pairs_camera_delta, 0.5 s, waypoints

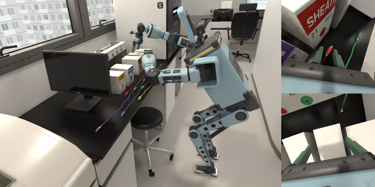R -47 -403 1856, -24 81 54, 38 -43 82, 110. L 72 -247 1842, 4 37 93, 100 -5 -3, 32. Base. Camera 1504, -6 -89 -45

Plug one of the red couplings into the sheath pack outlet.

R: position x=+0 y=+0 z=+0 | L: position x=+5 y=+1 z=+4 rotation rx=+0.1 ry=+0.4 rz=+0.2 | base forward=+0 left=+0 turn_left=+0.0
